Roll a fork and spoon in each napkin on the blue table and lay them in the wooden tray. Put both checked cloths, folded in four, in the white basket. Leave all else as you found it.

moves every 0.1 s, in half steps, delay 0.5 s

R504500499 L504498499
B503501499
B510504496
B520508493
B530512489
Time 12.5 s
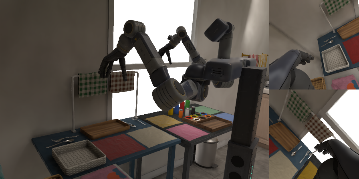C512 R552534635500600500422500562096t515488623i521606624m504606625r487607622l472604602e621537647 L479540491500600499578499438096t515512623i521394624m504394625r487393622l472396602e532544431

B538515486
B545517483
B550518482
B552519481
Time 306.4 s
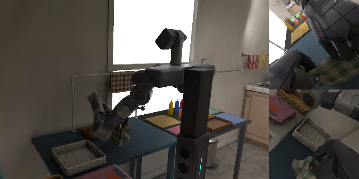C512 R483643581489599492421486441000t516543622i520559625m504557625r487553622l472555610e547553654 L464643606503600502420503440000t516456622i521441625m504441624r488445622l473443609e460619523

hold
hold
hold
hold
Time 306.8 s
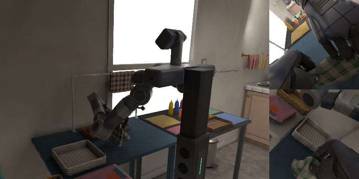C512 R483643581489599492421486441000t516543622i520559625m504557625r487553622l472555610e547552654 L463643606503600502420503440000t516456622i521441625m504441624r488445622l473443609e460618523

hold
hold
hold
hold
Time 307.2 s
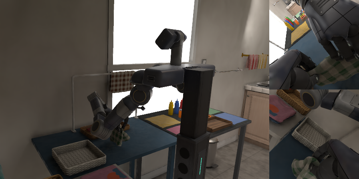C512 R483643581489599492421486441000t516543622i520559625m504557625r487553622l472555610e547552654 L463643606503600502420503440000t516456622i521441625m504441624r488445622l473443609e460618523

R500502490 L500500490
R495504481 L495504481
R491506474 L491506474
R489508470 L490508472502500499500
R487510469 L487508469
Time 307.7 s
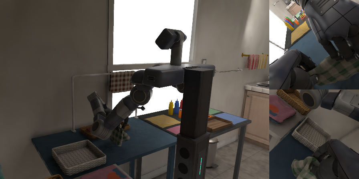C512 R483643581489599492421486441000t516543622i520559625m504557625r487553622l472555610e547553654 L463643606503600502420503440000t516456622i521441625m504441624r488445622l473443609e460618523

R486510467 L485508466
R484510464 L484510464
R481510461 L482512463502500499500
R478510461 L478512461e504504473
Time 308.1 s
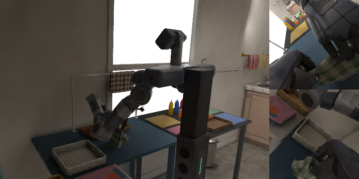C512 R481644577489599492421486441000t516543622i520559625m504557625r487553622l472555610e545556653 L462644602503600502420504440000t516456622i521441625m504441624r488445622l473443609e461620521

R475512461 L475512461502500499500
R474514462 L473514460502500499500
R471514462e465514464 L471514462500500497500
R469512463e464512460 L468514461500500497500
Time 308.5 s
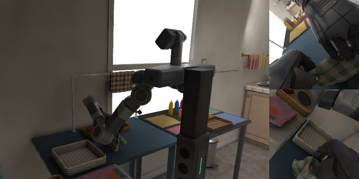C512 R477647570489599492421486441000t516543622i520559625m504557625r487553622l472555610e540562650 L458647594504600503420505440000t516456622i521441625m504441624r488445622l473443609e463622516

R468512461e466512458 L467512463502500499500
R467512463e467512457 L467512463503500497500
R467514463e469510456 L467514463
R465514464e470506454 L465514464503500497500
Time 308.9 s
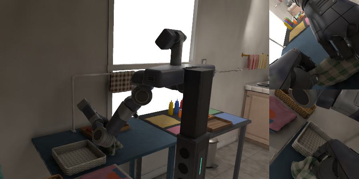C512 R471650561489599492421487441000t516543622i520559625m504557625r487553622l472555610e533567643 L452650586505600505420507440000t516456622i521441625m504441624r488445622l473443609e465623510

R465512467e472502453 L464512465
R466512468e475500453 L463510468500500497500
R466510471e476498452 L465510470500500497500
R467510473e478498451 L467512473503500497500
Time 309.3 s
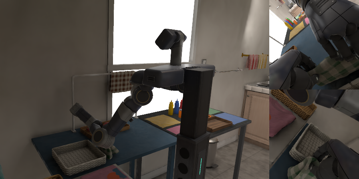C512 R463653553489599492421487441000t516543622i520559625m504557625r487553622l472555610e525569634 L444653577508600506421510440000t516456622i521441625m504441624r488445622l473443609e465623506

R468508474 L468510474
R470508476e488512463 L471508474502500499500
R472508476e492526468 L472508476
R477508478e494526471 L475506479502500499500
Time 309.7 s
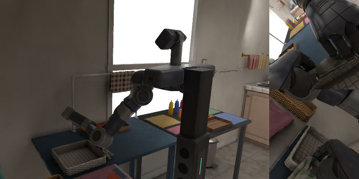C512 R455656546489599492421487441000t516543622i520559625m504557625r487553622l472555610e519570624 L436656570510599508421513440000t516456622i521441625m504441624r488445622l473443609e463621504

R479506481 L478506482
R482504484 L482506484502500499500
R487502487 L487502487
R495500494 L494500492
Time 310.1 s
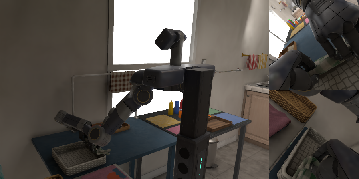C512 R447658540489599492421487441000t516543622i520559625m504557625r487553622l472555610e515571614 L428658564512599509421515440000t516456622i521441625m504441624r488445622l473443609e461618503

R502500499
hold
hold
hold
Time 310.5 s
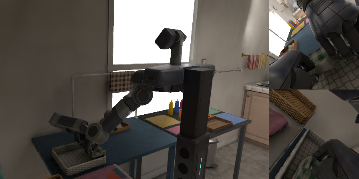C512 R442660536489599492421487441000t516543622i520559625m504557625r487553622l472555610e514575608 L423660560513599511421517441000t516456622i521441625m504441624r488445622l473443609e458615503

hold
hold
R506498501 L506498501
hold
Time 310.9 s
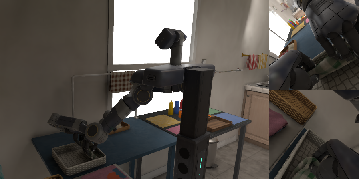C512 R442660535489599492421486441000t516543622i520559625m504557625r487553622l472555610e514576607 L423660560513599511421517441000t516456622i521441625m504441624r488445622l473443609e458615503

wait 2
R500500497 L499500498
R496504493498500501500 L495502494
R492506491 L492506491
R491506489500500503500 L490508490
R490508488498500504500 L488510489
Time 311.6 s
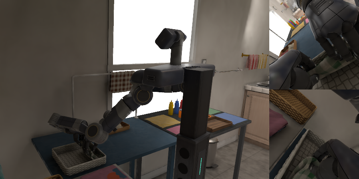C512 R442660535489599492421486441000t516543622i520559625m504557625r487553622l472555610e514576607 L423660560513599511421517441000t516456622i521441625m504441624r488445622l473443609e458615503

R488510489 L487510487498500501500
R487512487 L487510487
R486512486498500504500 L487510487
R486512486 L486512486497500503500
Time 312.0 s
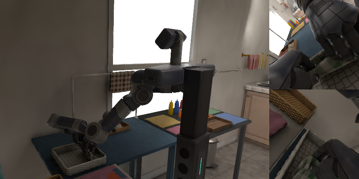C512 R440661534488599491421485441000t516543622i520559625m504557625r487553622l472555610e514579605 L421661558513599511421517441000t516456622i521441625m504441624r488445622l473443609e457614504

R487510487498500504500 L484512487
R487510487 L484512487498502504500
R487510487497500503500 L487510487
R490510488 L488508489498500504500
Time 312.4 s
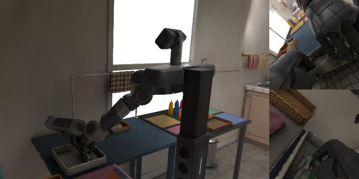C512 R437664532487599490421484441000t516543622i520559625m504557625r487553622l472555610e514583602 L418664556513599510421516440000t516456622i521441625m504441624r488445622l473443609e455612504

R492508491498500504500 L490508490
R494506492 L492506491
R495506494 L495504494498500501500
hold
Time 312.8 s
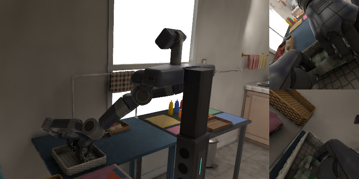C512 R432667528485598489421481441000t516543622i520559625m504557625r487553622l472555610e516591594 L413667553511599508421514441000t516456622i521441625m504441624r488445622l473443609e452609506

L502498499
hold
hold
hold
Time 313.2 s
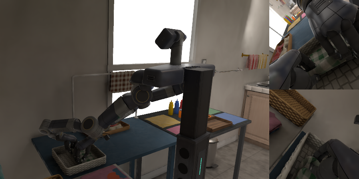C512 R430669527483598488422479441000t516543622i520559625m504557625r487553622l472555610e517594590 L411669551510599508421513440000t516456622i521441625m504441624r488445622l473443609e451608507

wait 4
R504496499t501510496i500490497m500496498 Lt500493498i500507498
R503496497498500501500t500502499i500495498m500500499r500504500l500504500 L502498499t500494498m501502500
R500494497t499491502i501502500m500504500r500509500l500506500 L500498497500500503500t500499500i500504499m501501500r500498500l500498500
R500496497498500504500t499489502l500508500 L499498496498500504500t499507501i500500499m500498500r500494500l500494500
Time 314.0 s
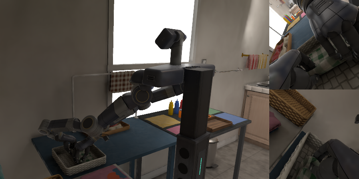C512 R429670526483598488422479441000t516543622i520559625m504557625r487553622l472555610e517595588 L410669551510599507421512440000t516456622i521441625m504441624r488445622l473443609e451607508

R500496497498500504500t499482502i500510501m500510501r500510500l500510500 L498498494497500503500t499516502i500492500m500492500r500491500l500490500
R500496497497500503500t500492501i500504500m500504500r500503500l500505500 L496498495497500503500t499512502i500496501m500496501r500494500l500494500
R496494495497500503500t500493500i500506500m500506500r500506500l500507500 L496498495497500505500t499513501i500492501m500493501r500491500l500492500
R495494494498500504500t500499500i500502500m500502500r500503500l500503500 L498496494497500505500t500505500i500497500m500497500r500495500l500496500
R495494491498500504500t500497500i500504500m500504500r500505500l500505500 L496496493497500505500t500505500i500495500m500496500r500494500l500494500
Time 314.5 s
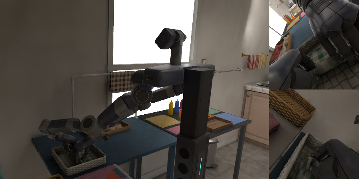C512 R428669525482598487422478441005t515539623i521559625m504559625r487559621l472560610e517595588 L410670550509599507420511440001t516457622i521441625m504441625r488444621l473442609e451607507

R494494492498500504500t500497500i500503500 L492496491495500507500i500498500l500497500
R494492492498500504500m500502500 L492496491495500507500t500503500i500497500m500498500r500497500l500497500
R495492494498500504500t500497500i500502500m500502500r500502500l500502500 L494496492497500505500t500503500m500497500r500498500l500498500
R499494496497500503500e500502490 L496496495498500504500i500498500
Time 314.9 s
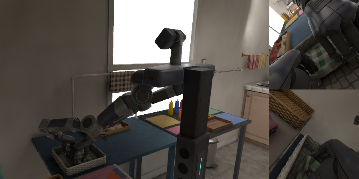C512 R427669524480597485423475442024t515527624i521566625m504566625r487566621l472568610e518597586 L408670549506600505420507440023t515472624i521434626m504434626r488434621l473432609e451607507

R502496496e501500494 L497496497497500503500
Re502498493
hold
hold
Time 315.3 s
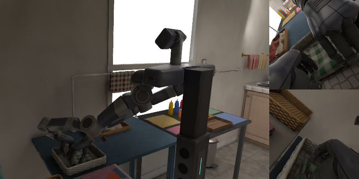C512 R424668522478596484423472442030t515524624i521570625m504569625r487570622l472572610e519597581 L406669547502600501420502440030t515476624i521431626m504431625r488430622l473428609e450607506

hold
R504486502 L504490499
R507476502 L504482499
R509468505 L504476502e498490491
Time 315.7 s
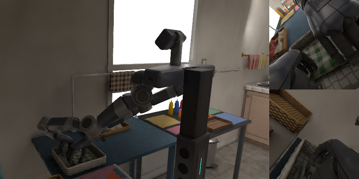C512 R423668522477596482424471442033t515523624i521571625m504571625r487571622l472573610e519597579 L405669546500600500420500440033t515477624i521429626m504429625r488429622l473427609e450607506

R511466507 L504474502
R512462505 L506468501
R515460506t500497500i500504500m500504500r500504500l500504500 L507466502t500504500i500496500m500496500r500496500l500495500
R519454510t500496500 L508462504
R521454513500502500500i500504500 L509460505r500496500
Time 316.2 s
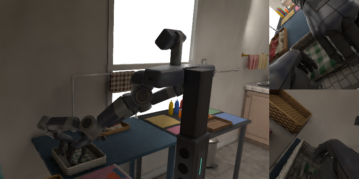C512 R424665522477596483424471442033t515523624i521571625m504571625r487571622l472573610e517595585 L405667546500600500420500440033t515477624i521429626m504429625r488429622l473427609e450606504

R527454520500506500500e484422537 L511456507501498502500
R532454523500508497500 L513454510502494499500
R538456531502510496500e496426539 L517456514502490499500
R541458534502512496500e506454552 L518456519502488499500
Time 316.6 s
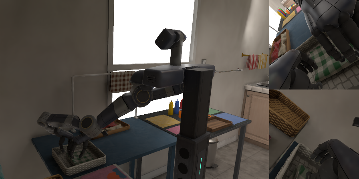C512 R425658523477596483424471442034t515522624i521571625m504571625r487572622l472574610e515590592 L405661547500600500420500440035t515478624i521429626m504428625r488428622l473426609e450606503

R541456541500514497500e514474564 L519452526503486497500
R544454544500516497500e515476563 L521450532502482496500
R547456547500516497500 L524450532502482496500e503498495
R545456548500514500500 L525450531503482497500e501490486
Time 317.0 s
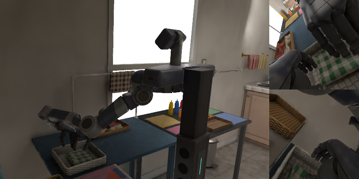C512 R430648527476596484422471444041t514519624i521575626m504575625r487575622l472577610e512573601 L407652548500600500421500438041t515481624i522426626m504425625r488424622l473422609e451605500

R546458550500514500500 L527452532503482497500e500492487
R547458554500516500500 L529452536505482496500
R548458561500518500500 L530450540505480496500
R548458564500518500500 L531450544505480496500
